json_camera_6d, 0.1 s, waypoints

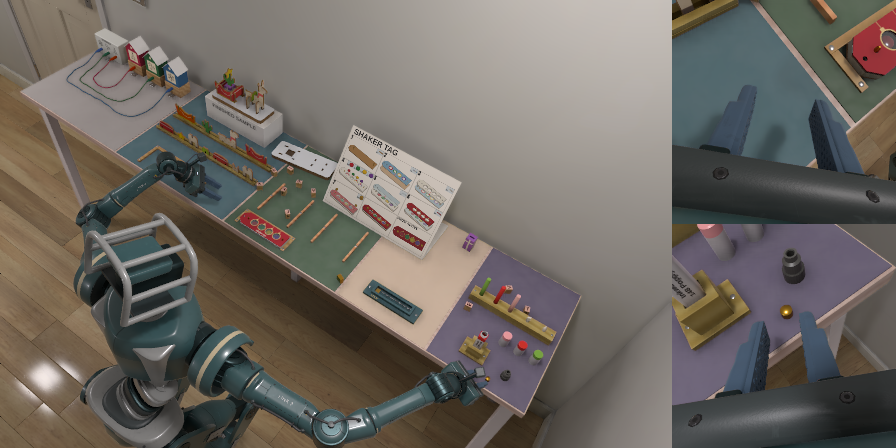R 405 439 1573, 67 9 73, 48 70 -53, 27. L -415 -114 1944, 65 40 65, 14 77 -62, 45. Base. Camera 1518, 8 -63 -77
{"right": {"position": [0.405, 0.439, 1.573], "rotation": [0.565, -0.705, -0.429, 0.476, 0.703, -0.529], "gripper": 0.027}, "left": {"position": [-0.415, -0.114, 1.944], "rotation": [0.750, -0.489, -0.445, 0.136, 0.773, -0.619], "gripper": 0.045}, "base": [0.000, 0.000, 0.000]}

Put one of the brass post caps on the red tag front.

{"right": {"position": [0.405, 0.439, 1.572], "rotation": [0.565, -0.705, -0.429, 0.475, 0.703, -0.529], "gripper": 0.027}, "left": {"position": [-0.448, -0.137, 1.959], "rotation": [0.709, -0.583, -0.396, 0.289, 0.753, -0.591], "gripper": 0.042}, "base": [0.000, 0.000, 0.001]}
